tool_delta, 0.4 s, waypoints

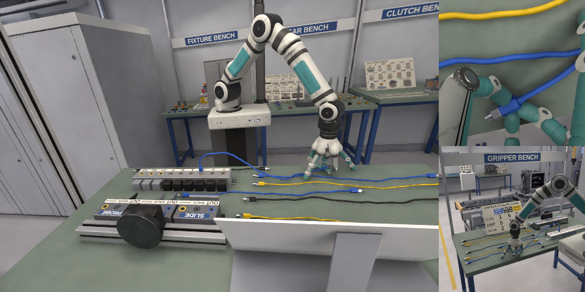R 381 470 706, 0 100 0, -18 0 98, 12, tips 0 -15 132, 102 -33 138, 8 11 132, -8 11 132, -103 -34 137. Base. Camera 473, -4 41 91, 99 11 0

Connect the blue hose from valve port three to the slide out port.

R517505468498506503488t500510493i488504507m495491493r504492494l511503507 B500500500
